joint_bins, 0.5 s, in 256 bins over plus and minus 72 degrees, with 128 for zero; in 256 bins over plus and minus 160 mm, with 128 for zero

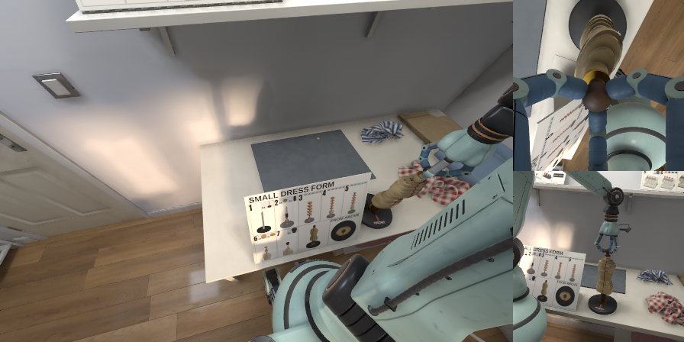R joints 61 6 109 7 61 125, 204 -361 307, 0 -1 -100, -99 16 0, 20, tips 0 -20 132, 16 7 132, -16 8 131. Torso joints 285. Base. Camera 42 194 725, 55 -13 -82, -22 -97 0

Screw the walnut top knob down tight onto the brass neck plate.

128 128 128 128 128 191 45 128 121 130 136 133 131 120 133 132 128 128 128 128
